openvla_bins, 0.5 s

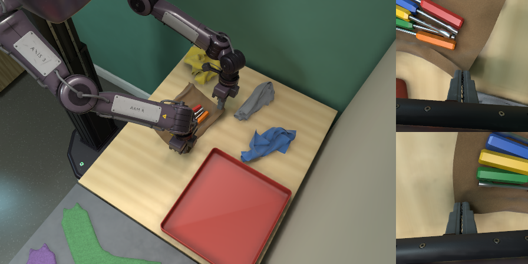R -50 59 1260, -2 47 88, 51 -75 42, 2. L 86 -99 1314, -14 63 77, 52 -61 59, 2. Base. Camera 1957, 2 -48 -88

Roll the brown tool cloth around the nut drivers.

128 124 116 136 141 141 0 128 128 128 128 128 128 0 128 128 128
